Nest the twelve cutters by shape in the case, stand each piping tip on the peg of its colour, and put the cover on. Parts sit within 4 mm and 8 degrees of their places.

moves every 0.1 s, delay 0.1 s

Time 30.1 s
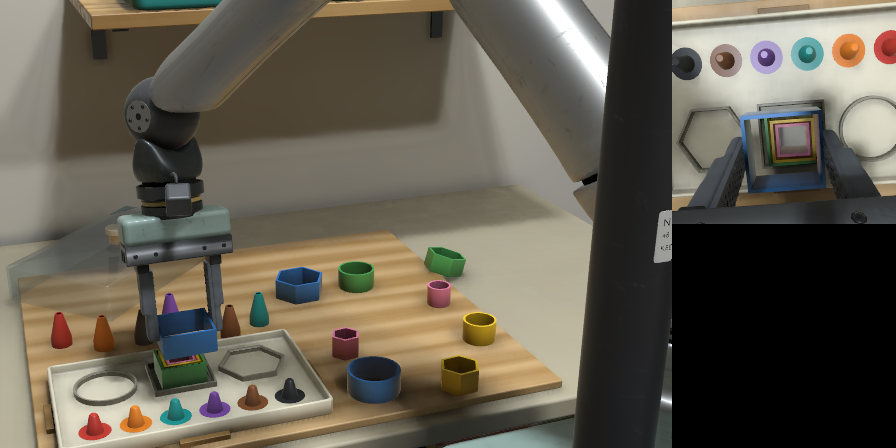C520 R464621479507598480406500466056e526510458

hold
hold
R500500500500501500500
R500500500
hold
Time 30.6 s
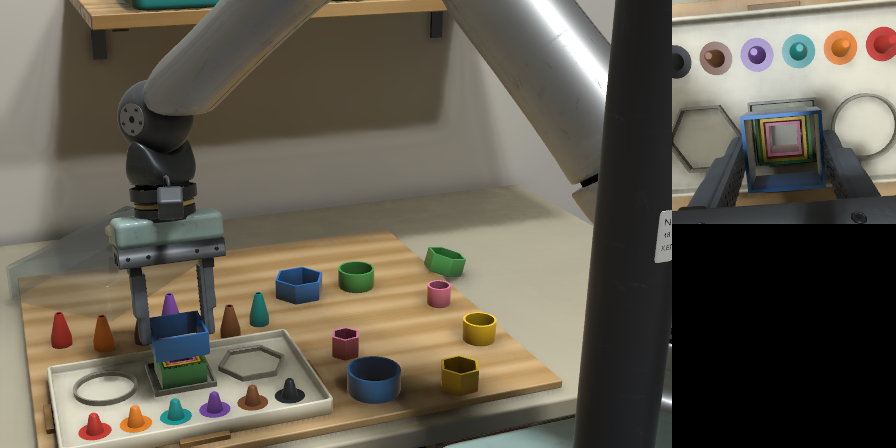C520 R462622479507598480406500467056e525511459

hold
R501503499
R501508499
R500518499
R500524500
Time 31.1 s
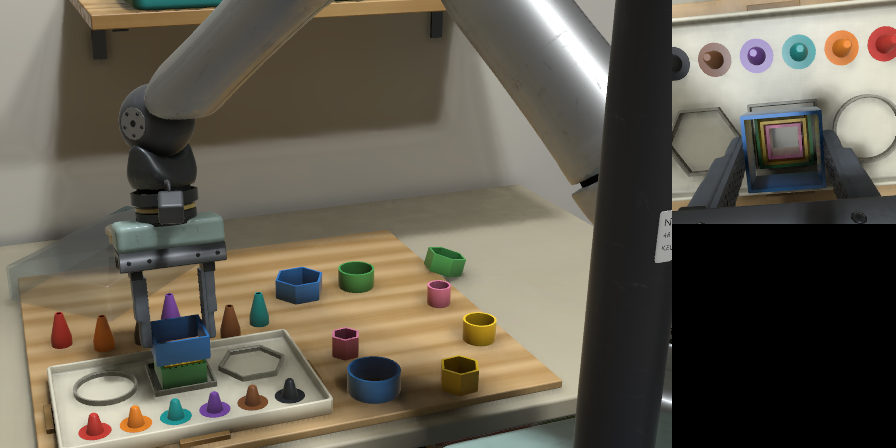C520 R463623478506598480406500467056e524511459

R500518500
R501508500500500500510
R500502500500500500507
hold
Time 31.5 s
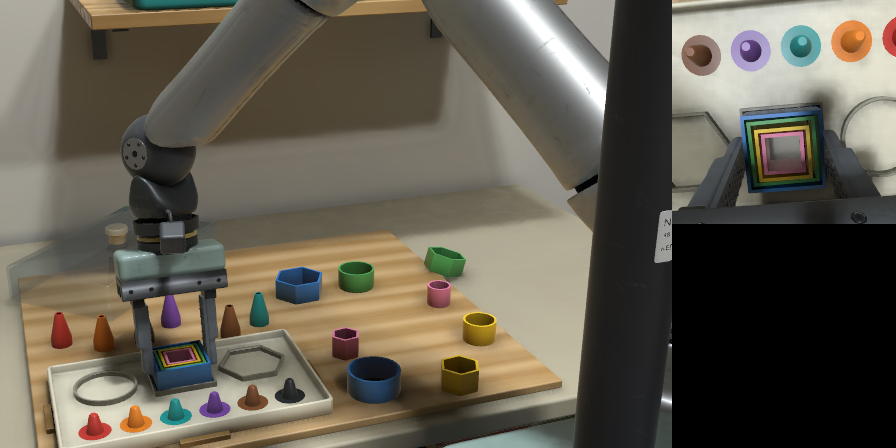C520 R463631478507598480406500467056e521515461

hold
hold
R500497500
R500492500
R500483500
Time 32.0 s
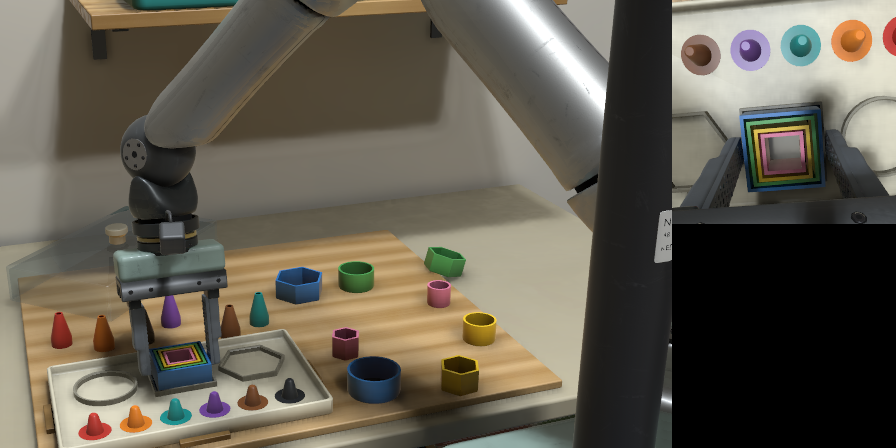C520 R462630478507598480406500467063e521514461

R503476501500501500493
R513476505501503501500
R525481509503506501492
R535489513505509501500
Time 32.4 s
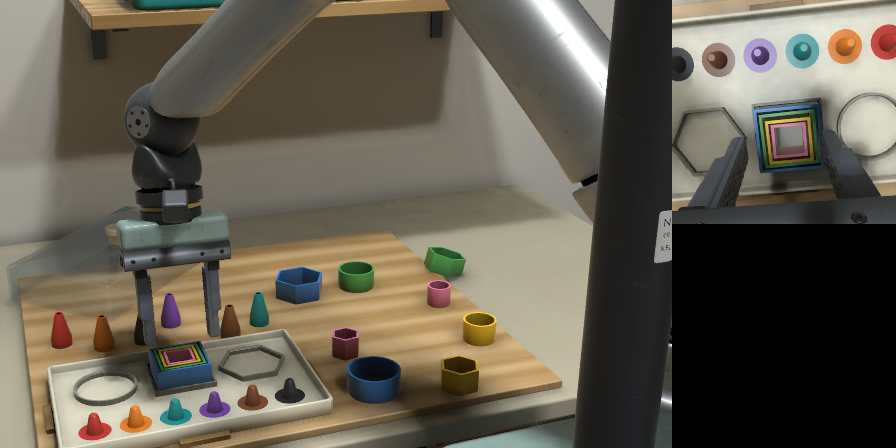C520 R465621479506598481405499469056e527509458

R541498516505510501493
R544503517505510501500
R543505517506510501500
R543507516506510500500
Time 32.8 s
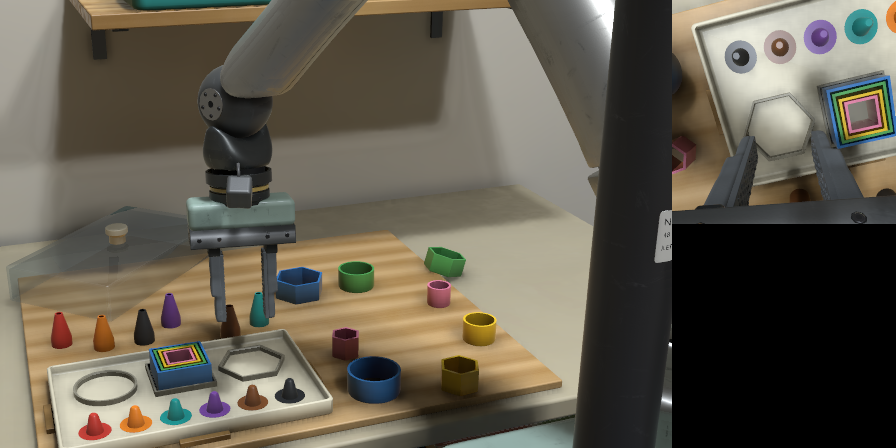C520 R482619486501599488401499483041e538501454

R542508516506510500500
R537509514505509500500
R531510512504507500500
R522509509503505500500
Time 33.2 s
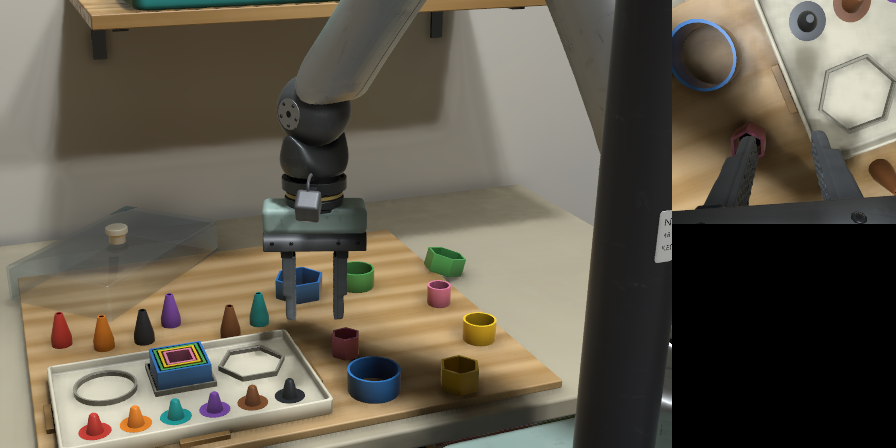C520 R501623492499600497400499498041e545497452

R514507505502504499500
R507504502
hold
hold
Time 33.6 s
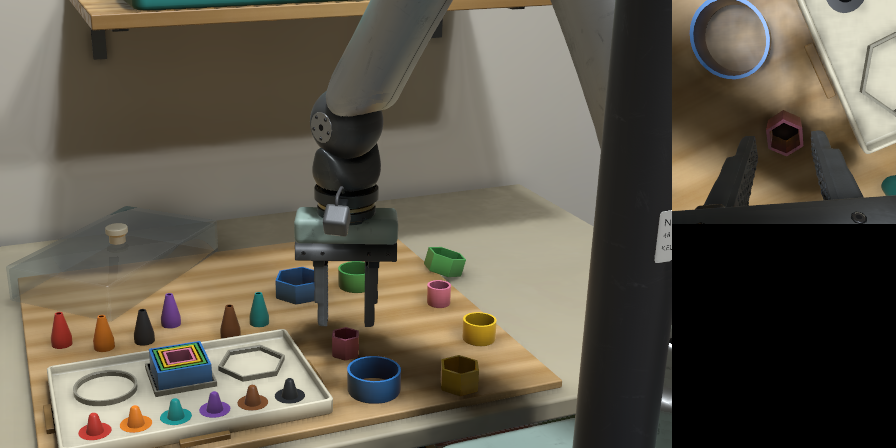C520 R508626495500600500400500504041e546497453

R499500500
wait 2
R499506501
R499513501
R499515501
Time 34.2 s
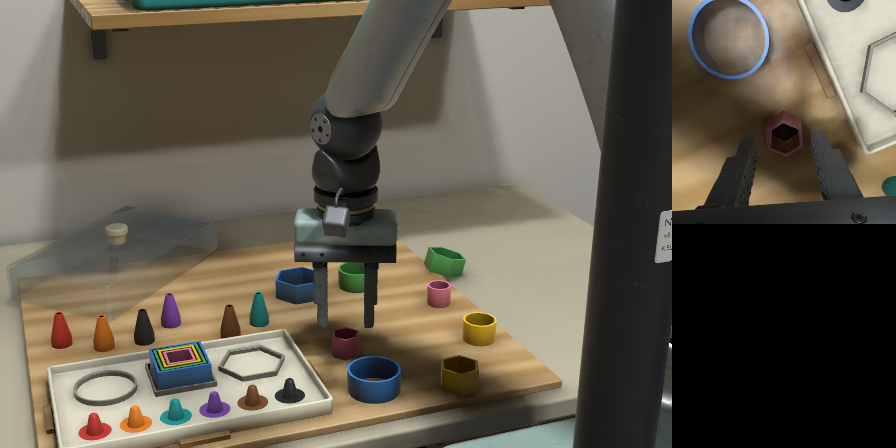C520 R507627495500600500400500504041e545498454

R500514500
R500510500
R500505500
R500502500
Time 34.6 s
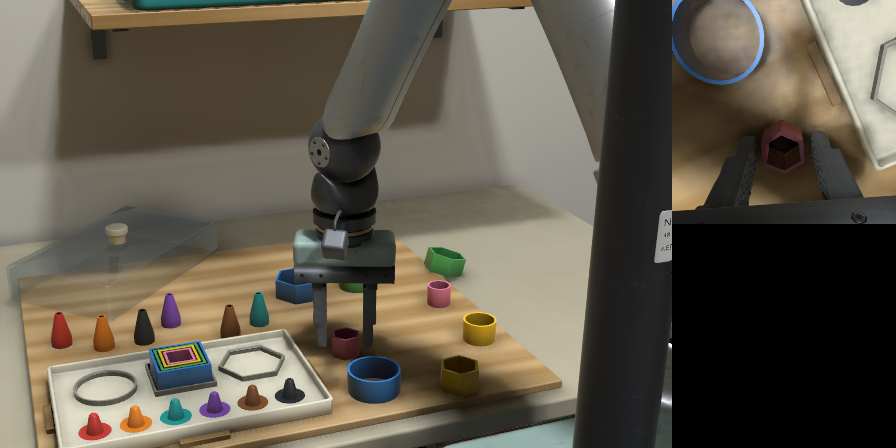C520 R507633495500600500400500504041e542500457

hold
hold
R500499500500500500484
hold
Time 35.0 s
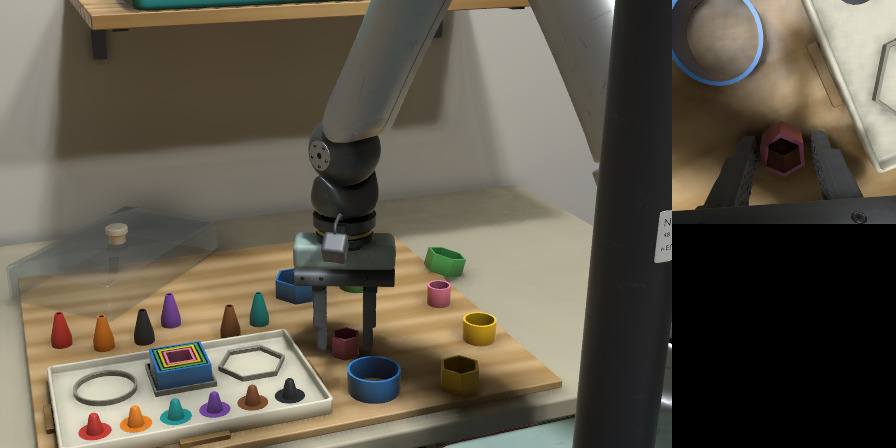C520 R507633495500600500400500504041e542500457

R500500500
hold
R500499500
R499493500
R496486498500501500500
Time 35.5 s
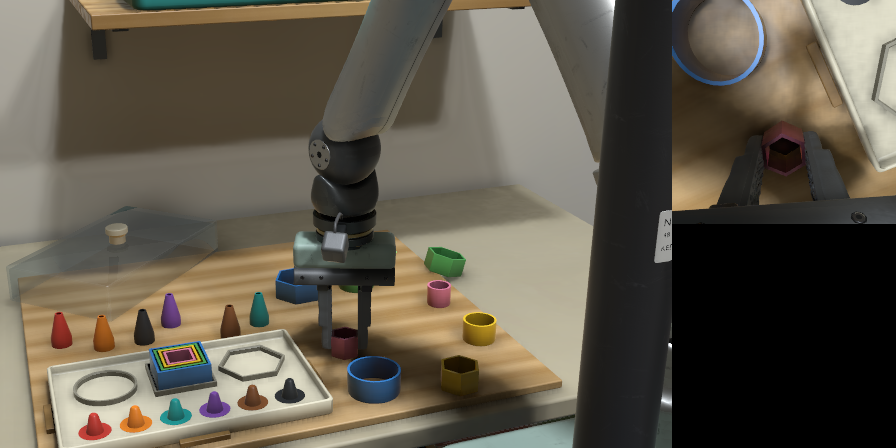C520 R507633495500600500400500504030e542500457

R486482494500503500500
R475482490500504500500
R465485486500505500500
R460490484500506500500
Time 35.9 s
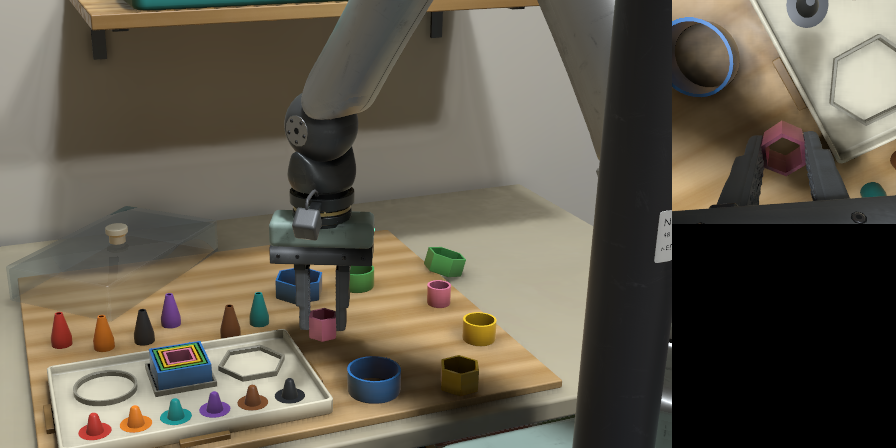C520 R499625492500600500400500509030e543498452

R462497485500506500500
R468502488500505501500
R478506492500504501500
R487508495
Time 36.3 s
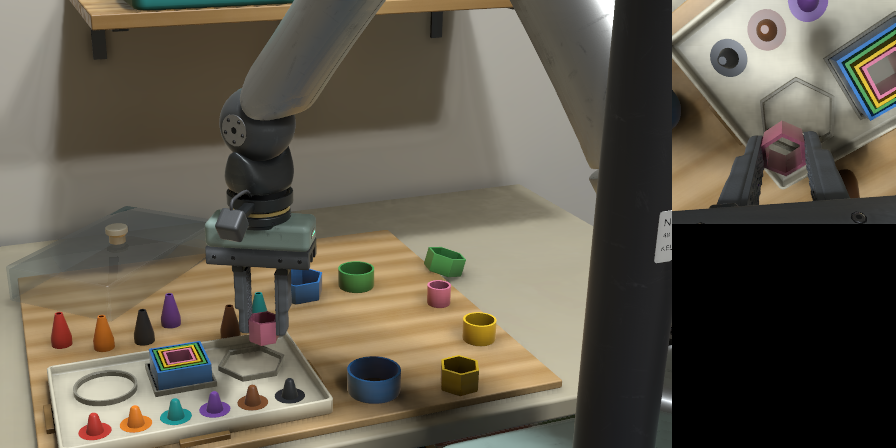C520 R484624486500600500402500518030e535500449

R494506498500501500500
hold
hold
hold
R500504500
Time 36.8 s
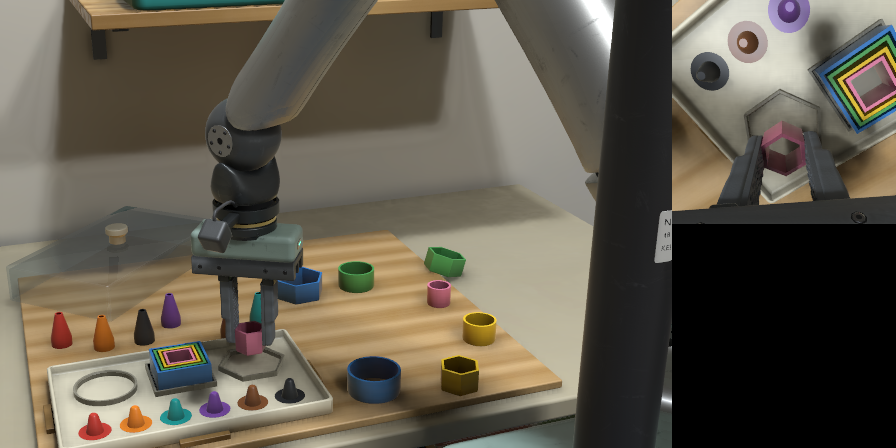C520 R481626485500600500402500519030e532502449

R500509500499499500500
R500510500
R500509500
R500506499500500501500
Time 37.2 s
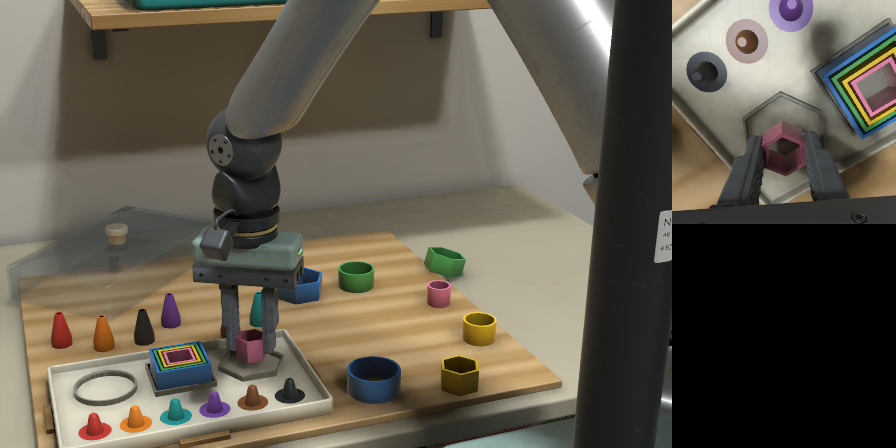C520 R481629486500600499402500518030e531503451

R500504500500500501510
R500502500500500500506
hold
hold
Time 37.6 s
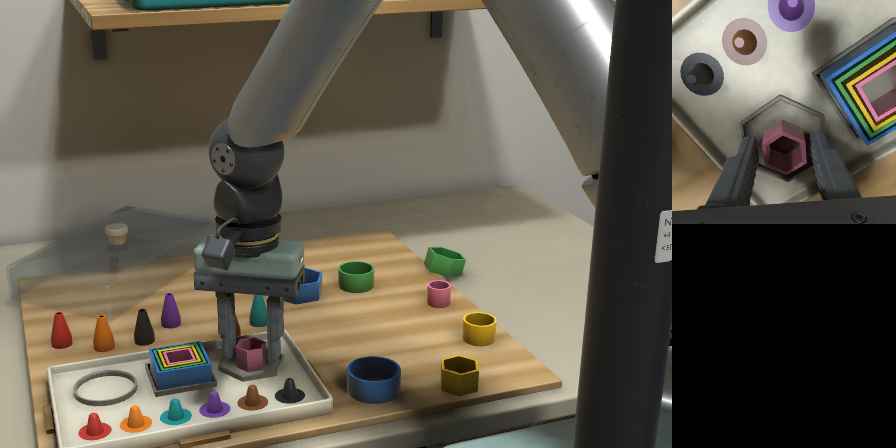C520 R481631485499600499402499518035e530504452

hold
R500497500
R500492500
R502482500
R506475499498500500505
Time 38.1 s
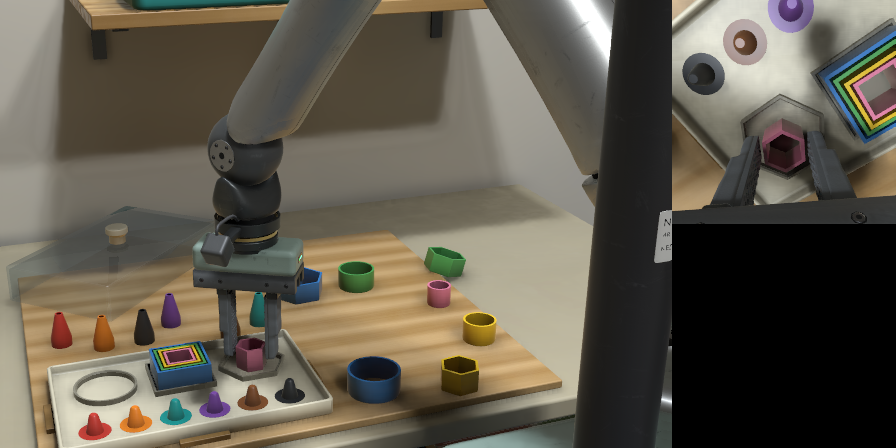C520 R481630485499600499402499518036e531503451

R523479496495499501500
R541488494492497501505
R549495493491497501500
R550500492490497501504
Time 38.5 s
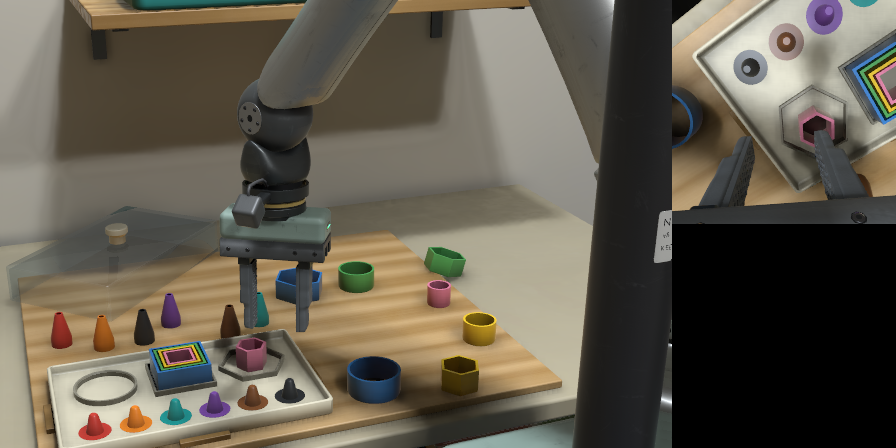C520 R491621484498600492401500516046e542498449

R550503492490497501500
R550504492491497501500
R550505492491497501500
R549506492491498501500
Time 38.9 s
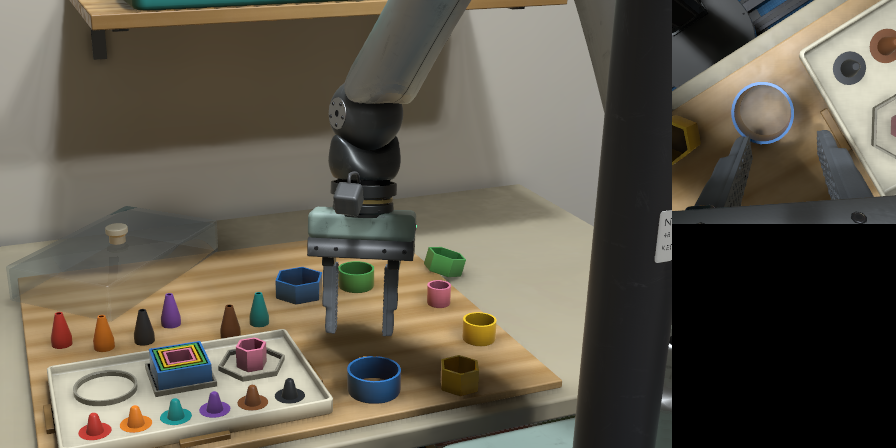C520 R514622480497598478401499512050e553494450

R544506493491498500500
R536505494493498500500
R527504496495498500500
R518503498496499500500
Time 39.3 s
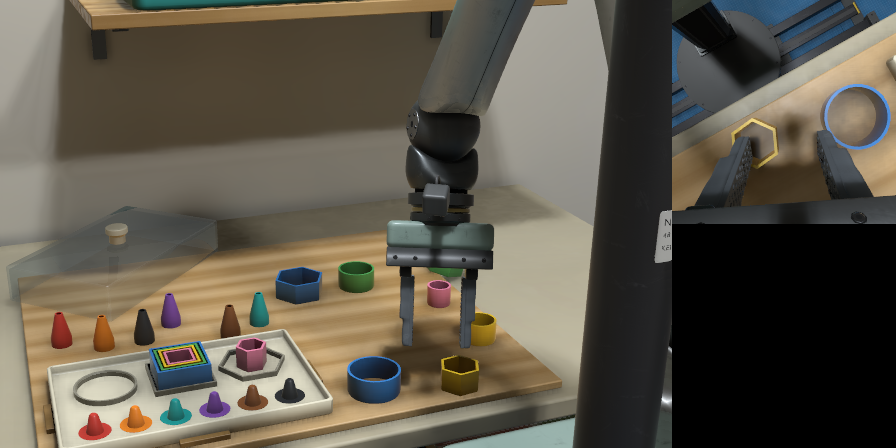C520 R533624477496594466400499509050e559494453

R508502499498499499500
hold
hold
hold
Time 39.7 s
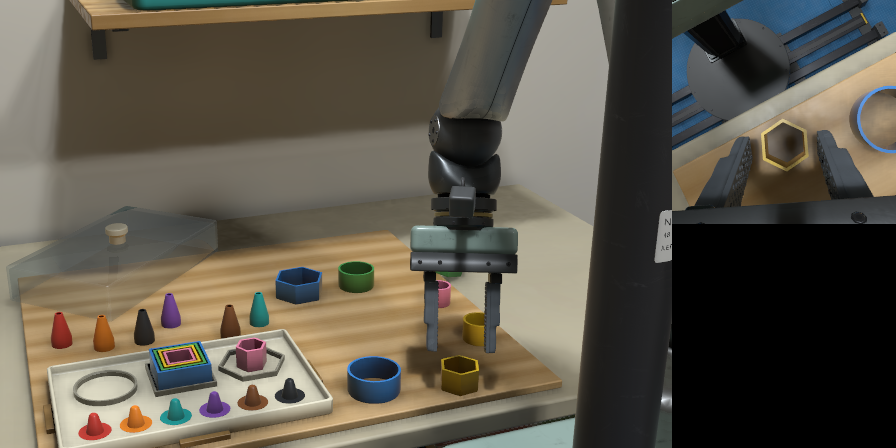C520 R538625476497593463400500507050e560494455

R500506500
R500512500
R500514500
R500513499
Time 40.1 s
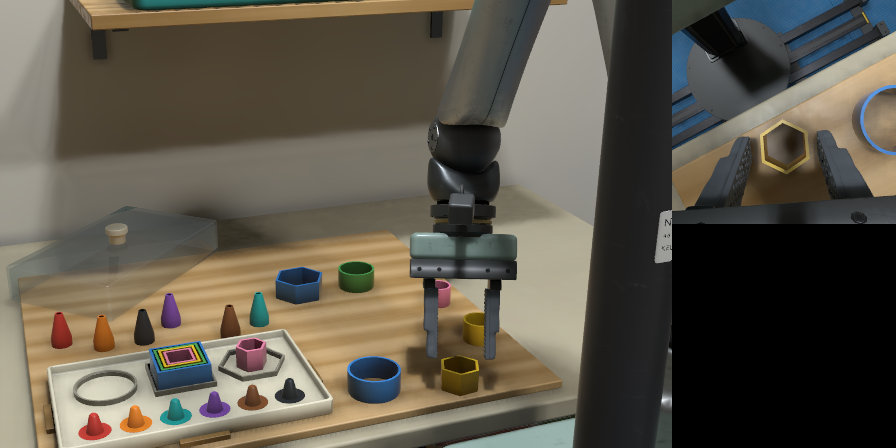C520 R538628476497593462400500507050e559495457

R500509500
R500505500
R500502500
R500501500
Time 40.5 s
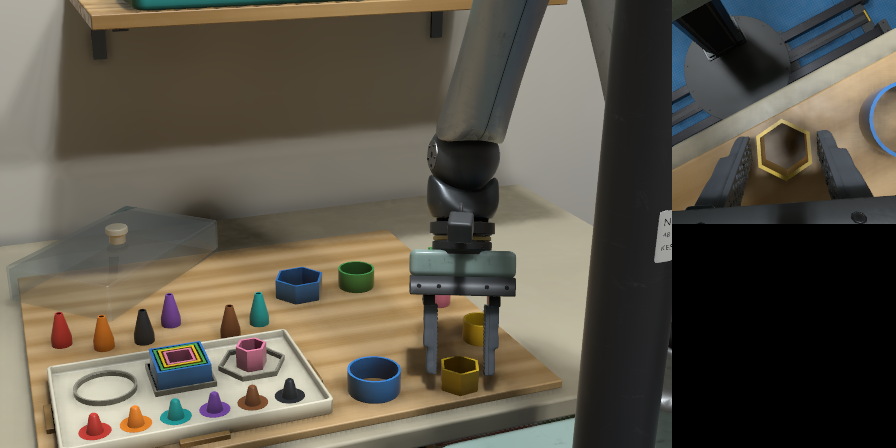C520 R538632476497593462400500507050e557497461

R500500500500500500484
R500500500
hold
hold
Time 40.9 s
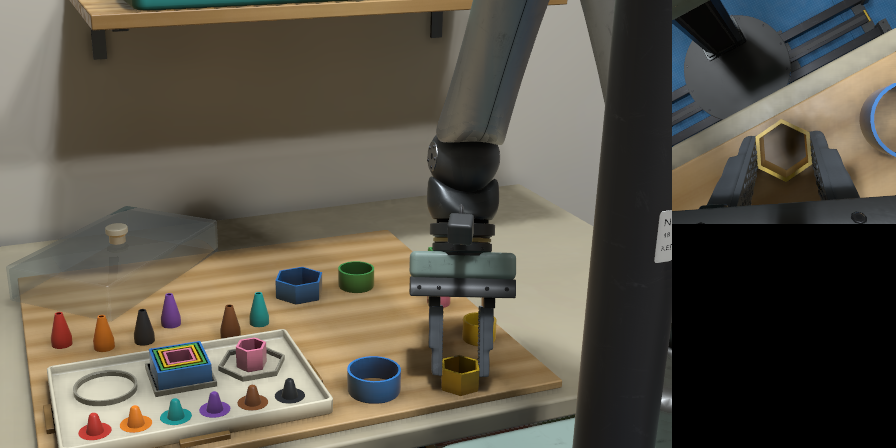C520 R538632476497593462400500507038e557497461

R500499500
R499493500
R496486501
R486482502500501500500
R475480504500502500500
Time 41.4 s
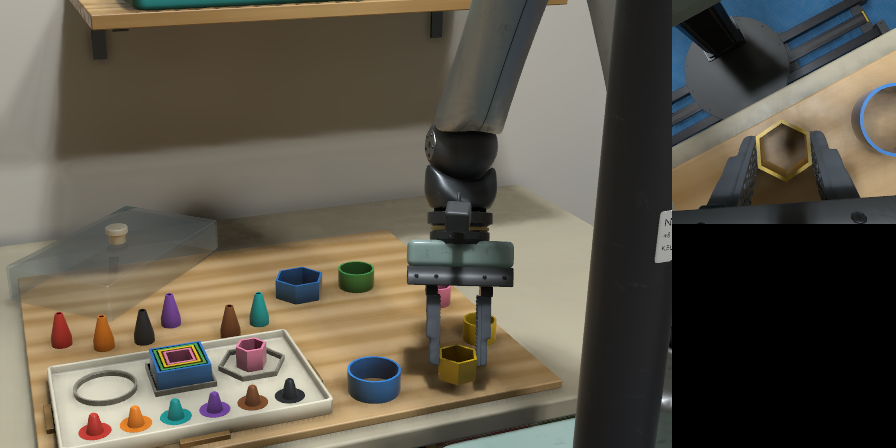C520 R536628476497593463400500507038e558496458

R466481505500502500500
R460484506500502501500
R456489507500503501500
R455492507500503500500
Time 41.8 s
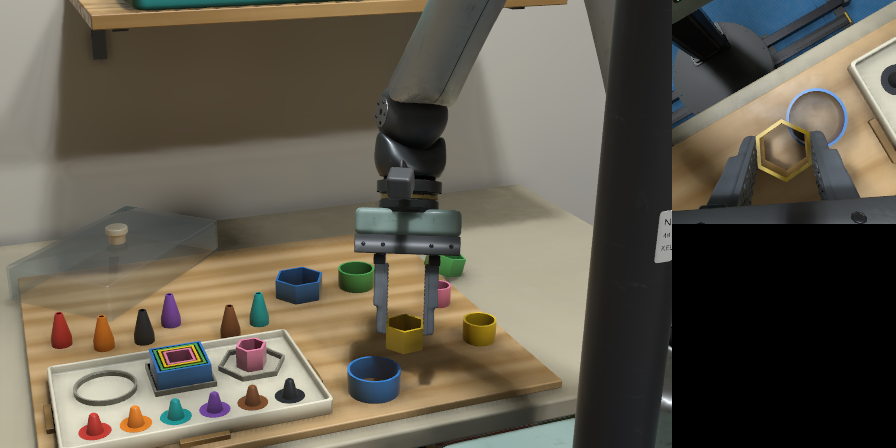C520 R520620479496593463401500511038e556495454

R455495507500502500500
R455496507500502501500
R455499507500503501500
R456501506500503500500
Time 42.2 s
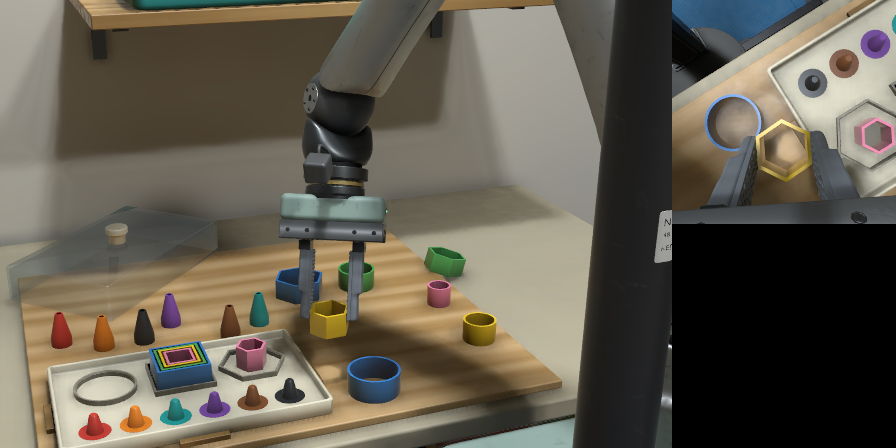C520 R500618482494593463401500514038e548498457

R460504506500502500500
R467506505500502501500
R477506504
R485506502500501500500
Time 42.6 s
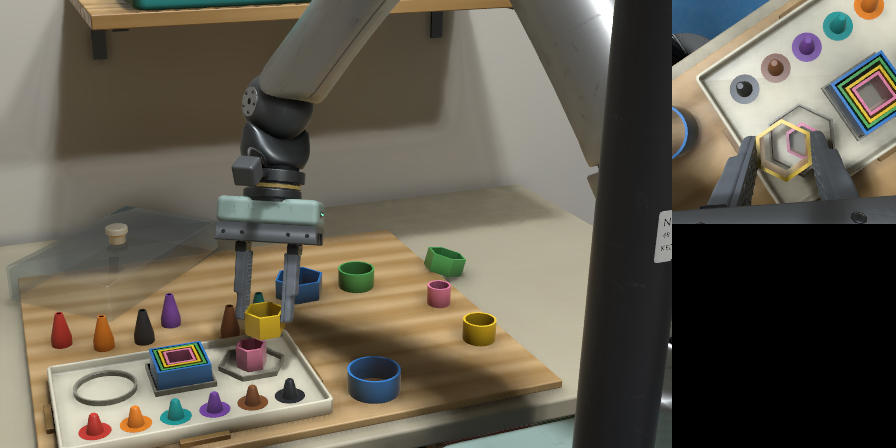C520 R484620484493593463402500518038e539504462

R493504501
hold
hold
hold
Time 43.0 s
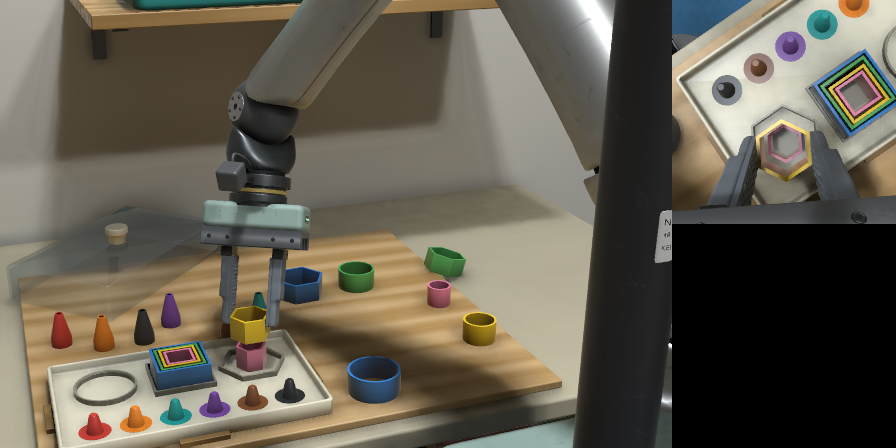C520 R481621485493593463402500519038e536506463

R500508500
R501516499
R500519500
R500517500
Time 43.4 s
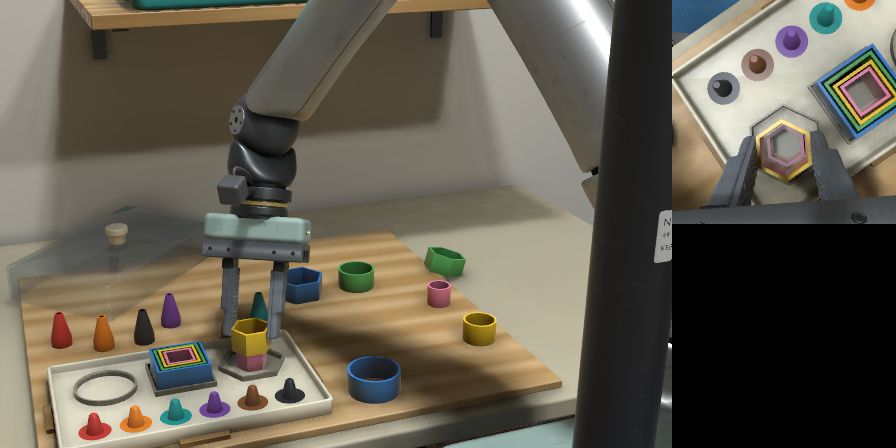C520 R481626485493593463402500518038e535508465

R500512500
R500506500501500500510
R500502500501500500507
R500500500
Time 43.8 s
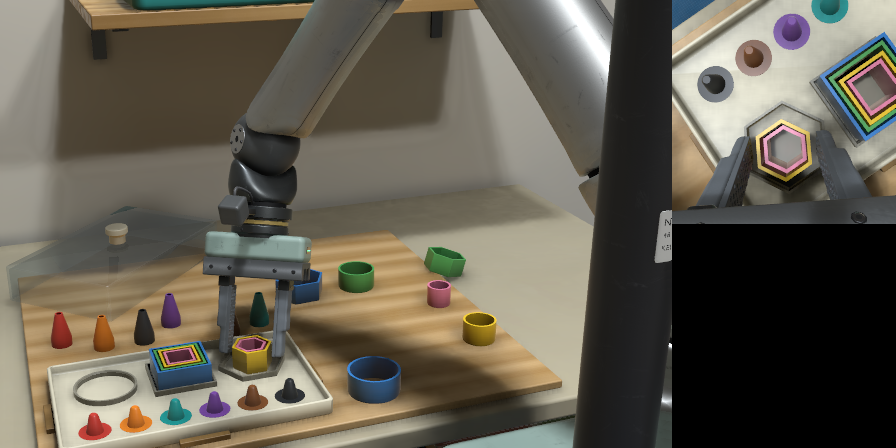C520 R481630485493593464402500518048e533510467

R500496500
R500492500
R501483501
R503475504501499501504
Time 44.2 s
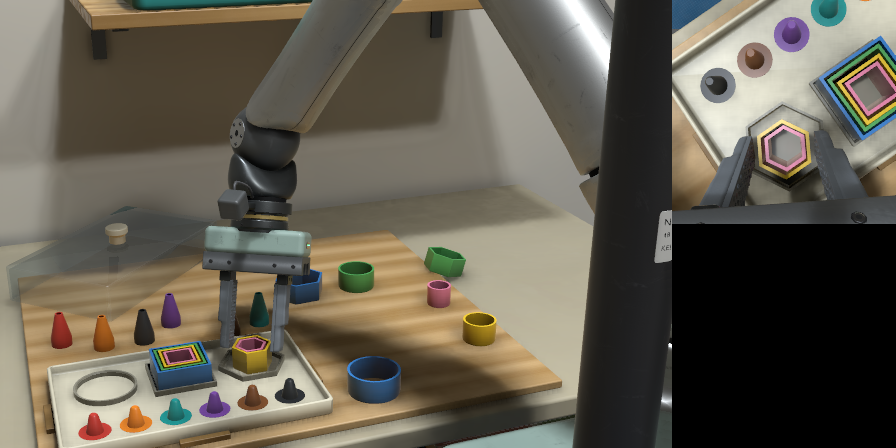C520 R481628485493593464402500518045e534509466

R514474516505498501500
R525480529509497501505
R531487535510497502500
R532492537510496502505
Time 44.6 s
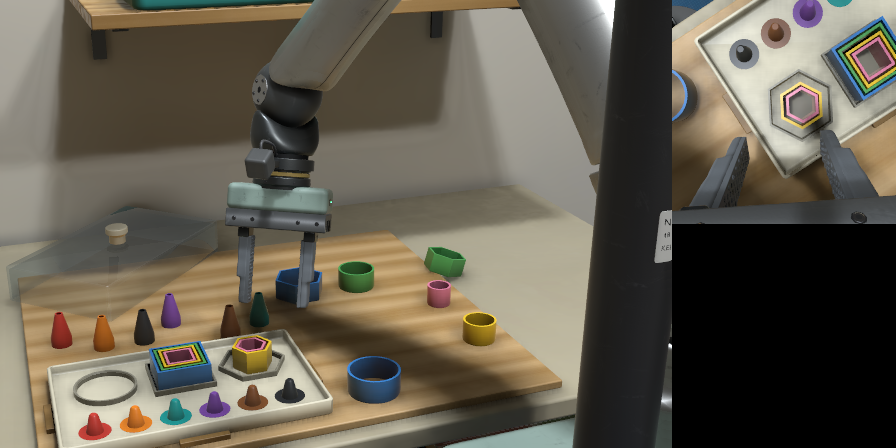C520 R489618494492596472401496515055e541503462

R533496538511496503500
R533498538511496503500
R533499538510497502500
R533500539510497503500
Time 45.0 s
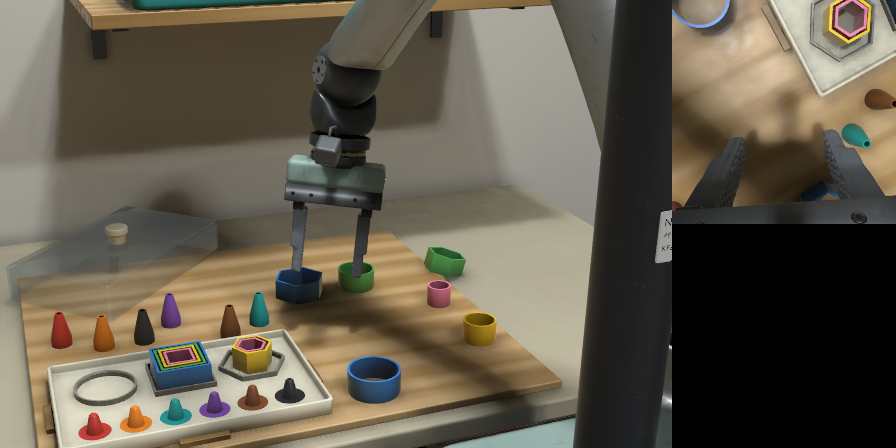C520 R504616511489599488401490508060e549500461

R533501538510496503500
R533502538510496503500
R532503538511496504500
R532503538511497504500
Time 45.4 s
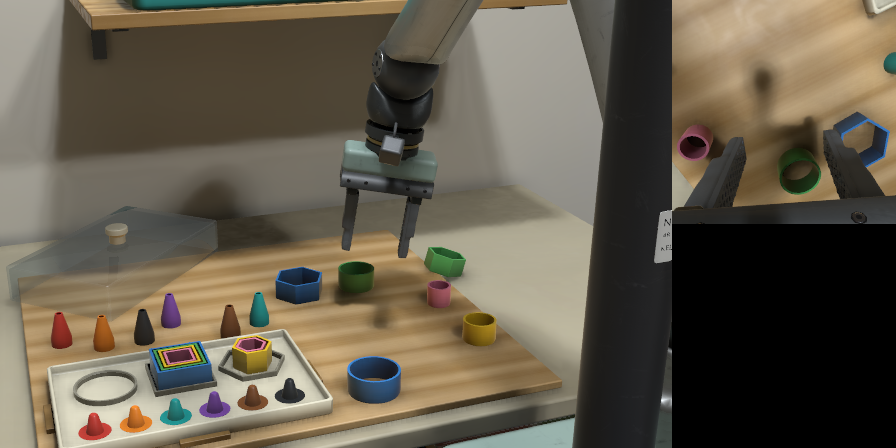C520 R519617528484599502401484500060e556499464

R532503537510497504500
R531504537510496504500
R532505538510496504500
R531506537510497505500
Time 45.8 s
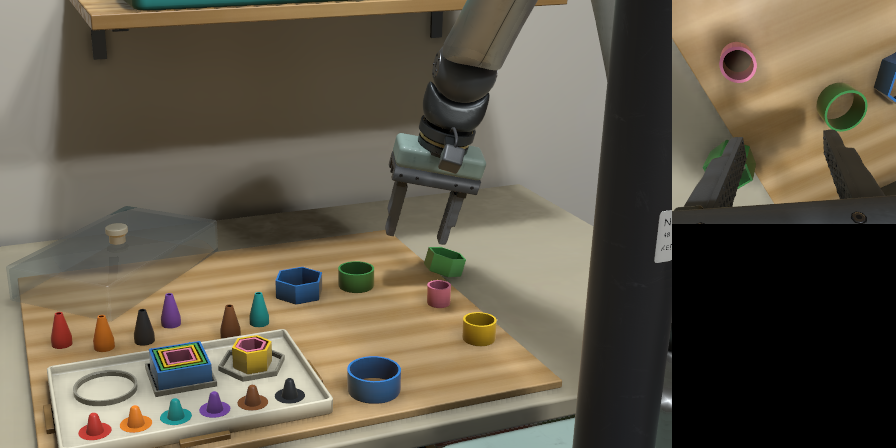C520 R533618545478596516403479491060e564501470

R528507533509497505500
R524507527507497504500
R516506519505498502500
R510505513504499502500
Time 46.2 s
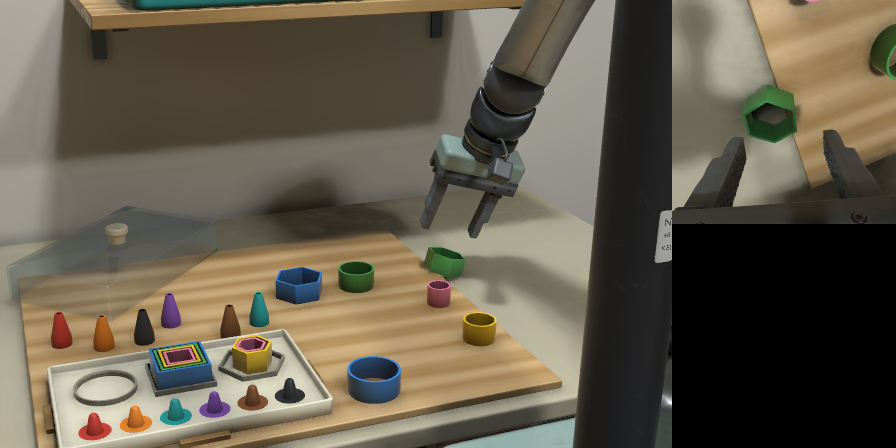C520 R545621558471592526405474485060e576505478

R504503506
hold
hold
hold
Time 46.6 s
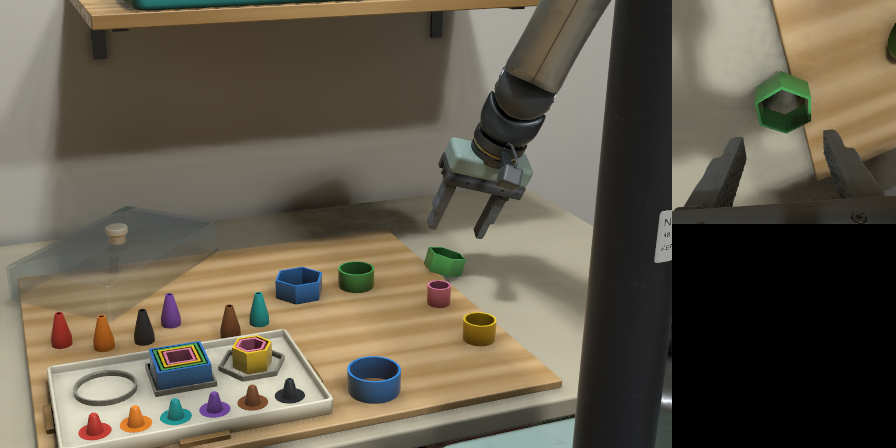C520 R546622561469591529405473483060e579507480

R498505498
R496510497
R495514497
R495516498
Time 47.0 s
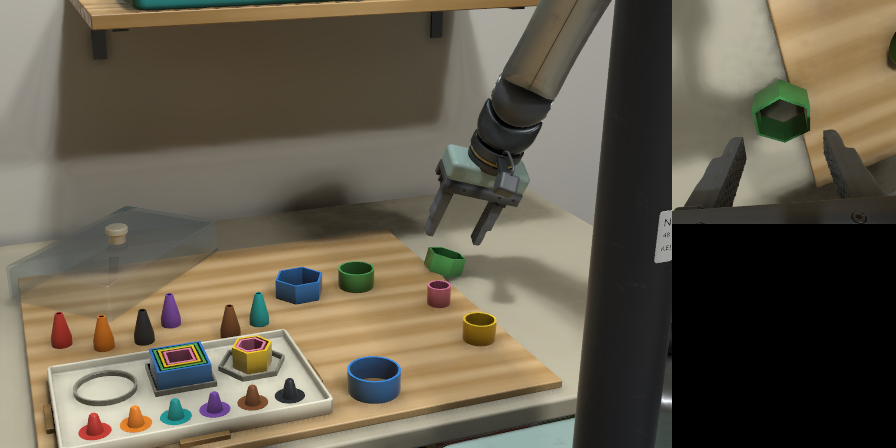C520 R545625560469591529405473483060e579507481

R495517499
R496516500
R497512500
R499506500
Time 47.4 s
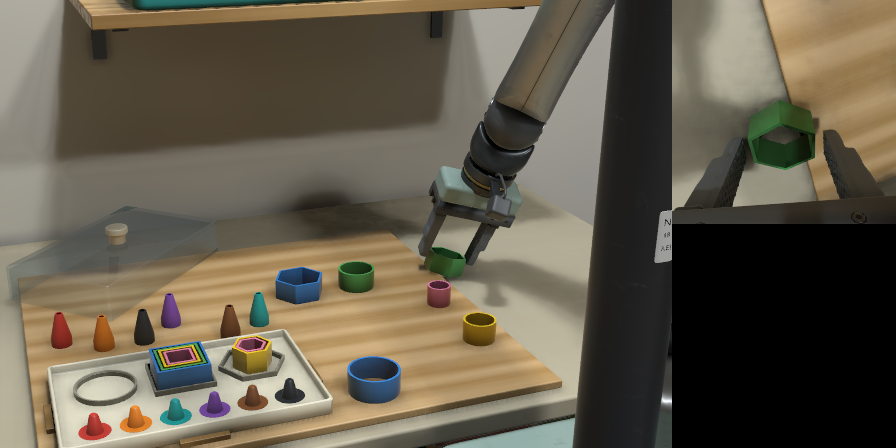C520 R543632559469591528405473483060e579511485

hold
R500500500
R500500500501500500481
hold
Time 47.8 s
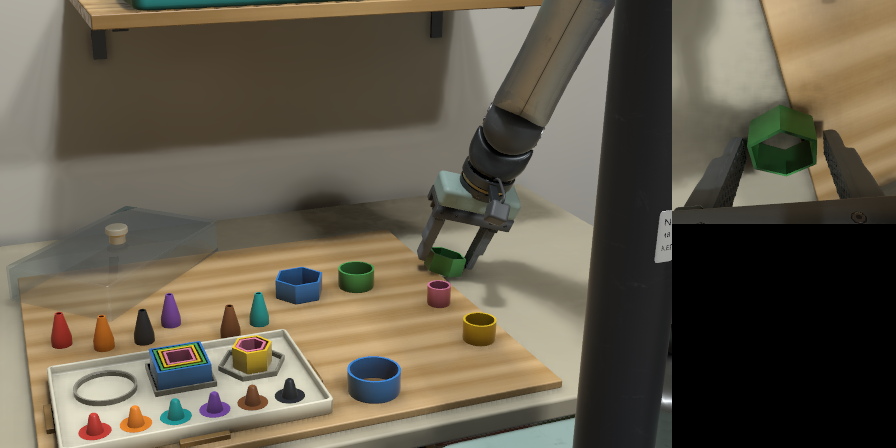C520 R543633559469591529405473483060e579512486

hold
hold
R499499499
R499493498500500499500
R498488495500501499500
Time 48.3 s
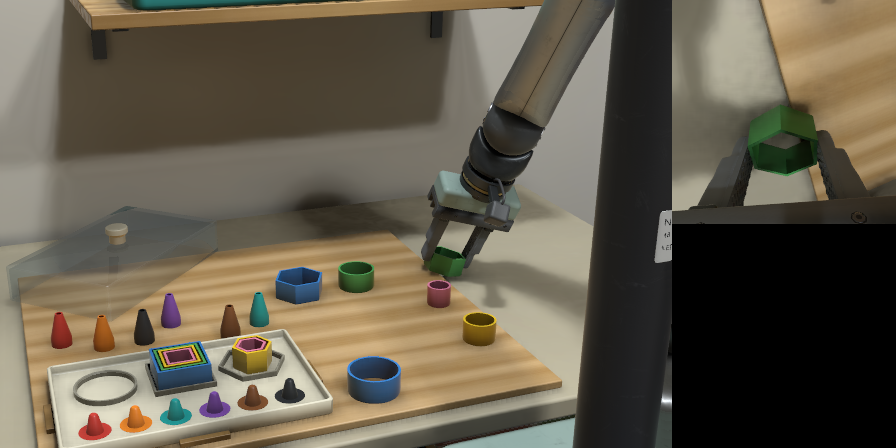C520 R543633559469591529405473483047e580512486

R490486485500503498500
R481486476500504497500
R474487469501504497500
R471489466501505497500
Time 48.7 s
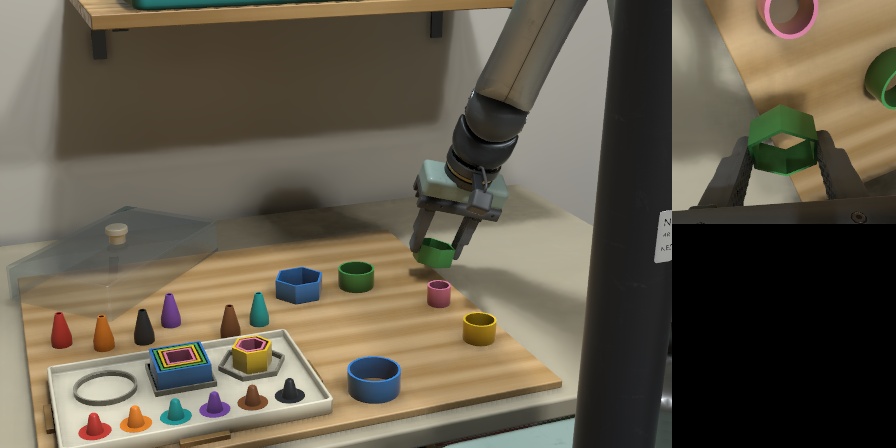C520 R537627551474591531404477487047e573506478

R469491464501505496500
R468492463501505496500
R469493463500506496500e464490465
R469494463500505496500e467493465
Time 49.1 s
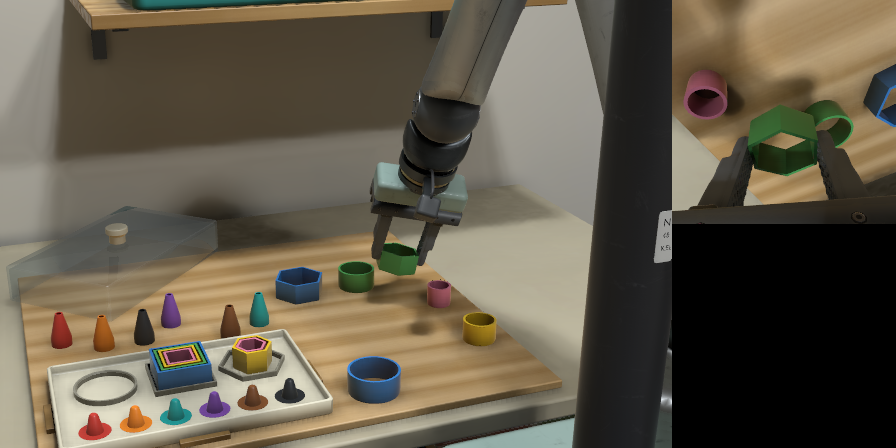C520 R523623535481592534402482495047e557499464

R468495463501505496500e469495464
R468495463501505496500e473497464
R468496463500505496500e475499465
R468497463500506496500
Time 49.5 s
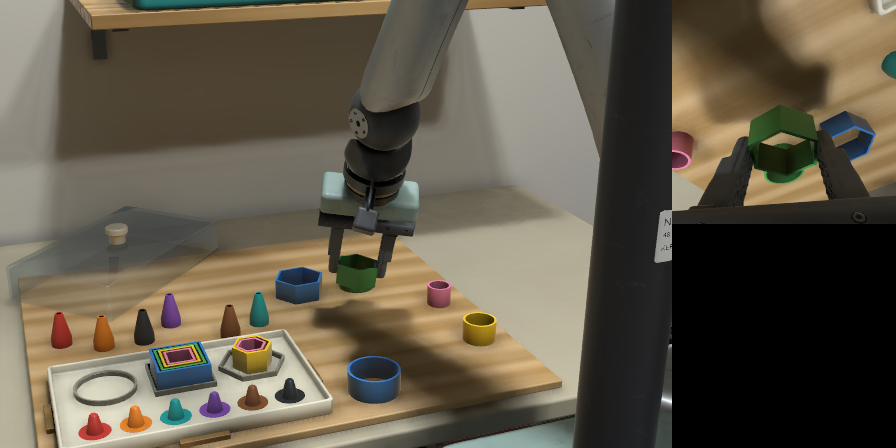C520 R509620519490593536401488502047e544496448

R468497463500506496500
R468498462500505496500
R468499462500505497500
R468500463500505497500
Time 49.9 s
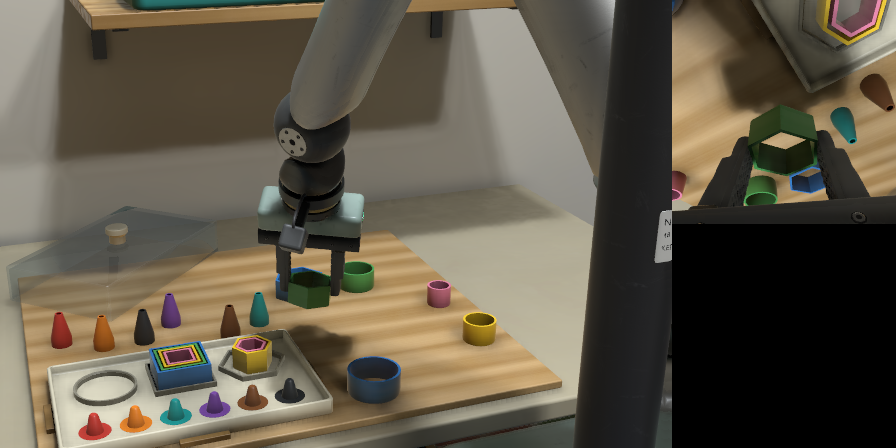C520 R496619502499593537401494511047e533498433

R471502466500505497500
R476504471500504497500
R482504479500502498500
R488504487499501499500
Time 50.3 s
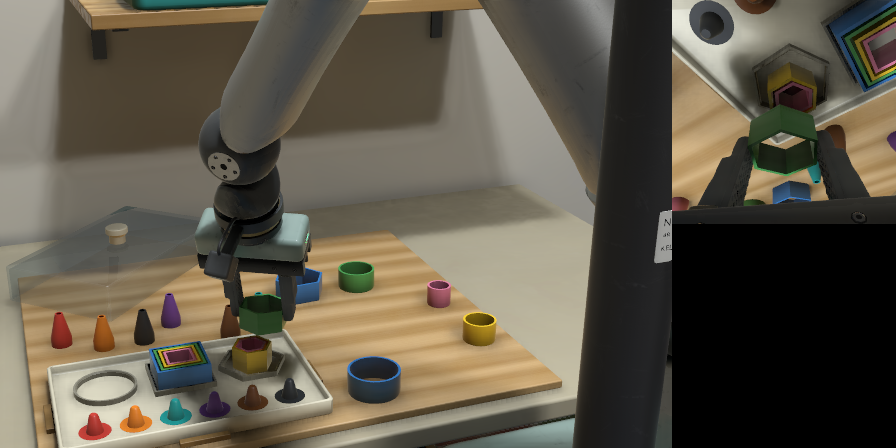C520 R484620488505593537402499517047e526501421

R494503493499501499500
hold
hold
hold
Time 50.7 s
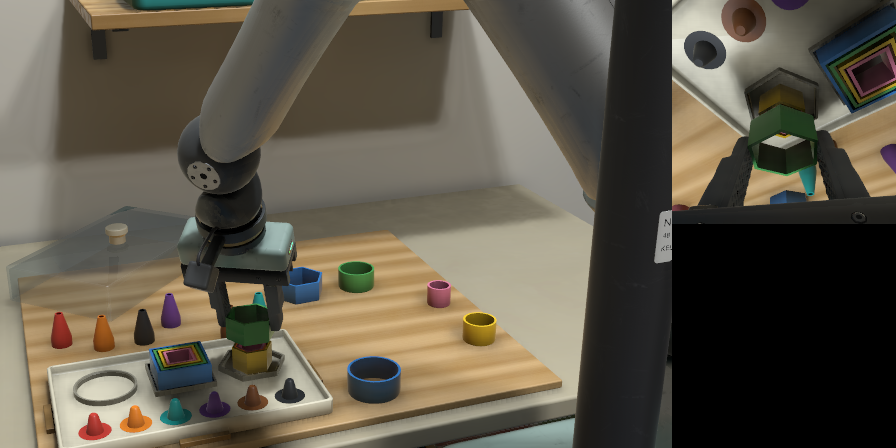C520 R481621486507593537402500518047e523503419

R500505501501500500500
R500510501
R500518501
R500523501
